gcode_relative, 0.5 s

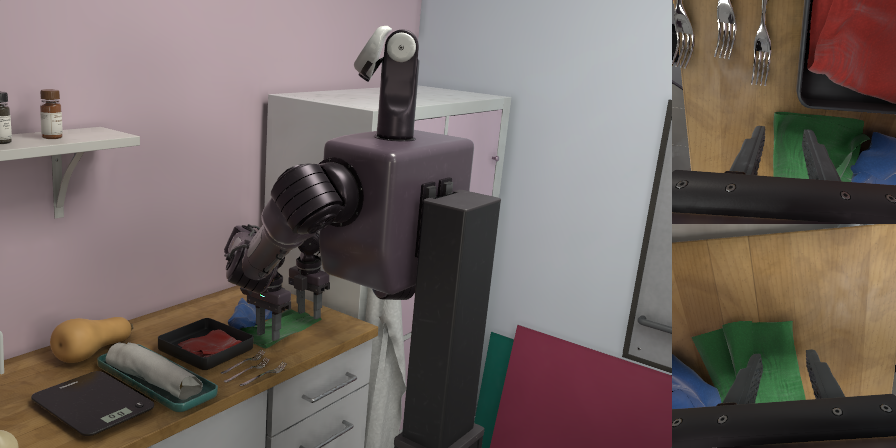R 481 -274 916, -3 -5 -100, -100 0 3, 47. L 460 -94 916, -3 0 -100, 100 3 -3, 40. Base. Camera -739 1156 1708, 60 -75 -27, -77 -64 6

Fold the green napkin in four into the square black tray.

T1 G91 G1 X-0.4 Y0.0 Z-16.2 A0.1 B-0.3 C0.0 S39.8
T2 G91 G1 X0.5 Y0.3 Z-16.0
